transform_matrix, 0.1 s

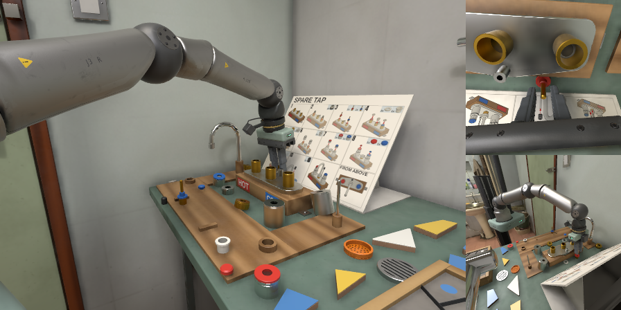R 791 -16 61, 16 -6 -99, 34 94 0, 22. Base. Camera 76 -345 285, 80 56 -23, 56 -82 -4
matrix: -0.927 0.340 0.160 0.791 0.334 0.940 -0.063 -0.016 -0.172 -0.005 -0.985 0.061; gripper: 0.022
base: 0.000 0.000 0.000

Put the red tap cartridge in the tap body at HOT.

matrix: -0.926 0.340 0.161 0.791 0.334 0.940 -0.063 -0.016 -0.173 -0.004 -0.985 0.054
